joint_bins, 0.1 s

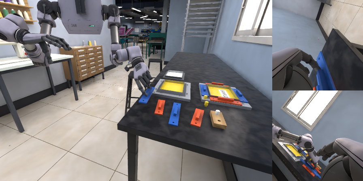R joints 21 10 117 78 -92 -40, 487 -92 1034, 11 55 -83, 17 81 56, 96, tips 15 -12 123, 26 105 124, 5 106 125, -16 106 122, -40 102 103. L joints 22 -1 85 -9 -54 -38, 654 312 879, 34 49 -80, -88 48 -8, 43, tips 15 -7 125, 24 -85 126, 5 -45 63, -12 -42 56, -28 -39 51. Torso joints 450. Base. Camera 1203 101 1132, -88 24 -40, 26 97 2

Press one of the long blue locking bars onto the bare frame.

128 128 128 128 128 128 255 128 128 128 128 128 128 128 128 128 128 128 128 128 128 128 120 134 140 134 124 128 73 128 128 128 128 128 128 128 128 128 128 128 128 128 128 128 128 128 128 128
